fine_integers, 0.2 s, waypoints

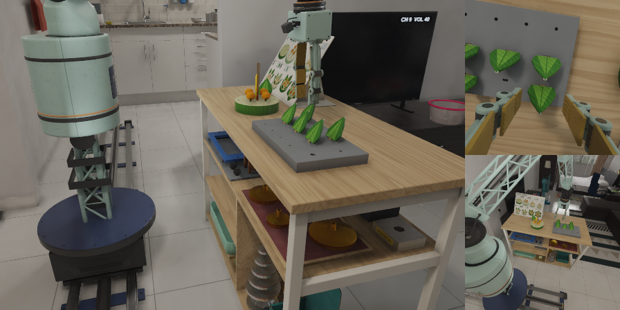R 731 -461 860, 6 1 -100, -1 100 1, 73. Camera 218 -1436 1119, 25 88 -40, 96 -27 0
73146,-46072,85995,-203,30768,140,7344

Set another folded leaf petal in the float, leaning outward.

73312,-46124,84307,-189,30758,119,7343
